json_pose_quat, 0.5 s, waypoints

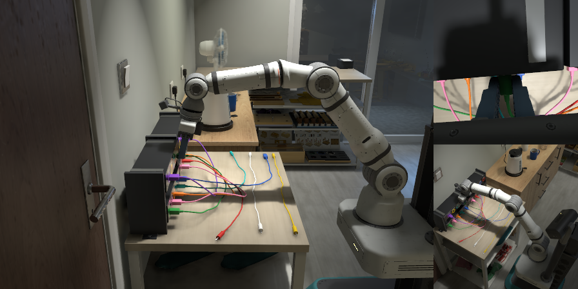R 727 7 154, 23 -2 -97, -5 -100 1, 15. Base. Camera 638 1154 624, -2 -93 -36, -100 2 -1
{"arm": {"position": [0.727, 0.007, 0.154], "rotation": [0.006, 0.993, -0.024, 0.116], "gripper": 0.015}, "base": [0.000, 0.000, 0.000]}

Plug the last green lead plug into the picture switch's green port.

{"arm": {"position": [0.735, 0.007, 0.152], "rotation": [0.006, 0.992, -0.024, 0.126], "gripper": 0.000}}
